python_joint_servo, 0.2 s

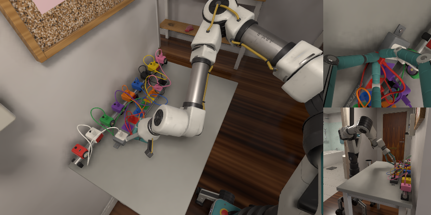R joints 107 31 -126 133 39 -75 118, 573 -46 37, 59 -1 -81, 81 -2 59, 4, tips 0 -2 198, 10 4 200, -12 4 199. Torso joints 279. Base. Camera 277 201 681, 32 -53 -79, -88 -47 -4
arm.servo_j([1.864, 0.544, -2.199, 2.327, 0.687, -1.307, 2.055])
arm.gripper.move(0.004)
arm.move_thumb(0.000, -0.002, 0.198)
arm.move_index(0.010, 0.004, 0.200)
arm.move_middle(-0.012, 0.004, 0.199)
torso.move(0.279)
base.move(0.000, 0.000, 0.000)

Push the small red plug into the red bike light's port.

arm.servo_j([1.779, 0.553, -2.200, 2.317, 0.514, -1.376, 2.077])
arm.gripper.move(0.000)
arm.move_thumb(0.000, -0.002, 0.197)
arm.move_index(-0.003, 0.002, 0.194)
arm.move_middle(0.000, 0.002, 0.195)
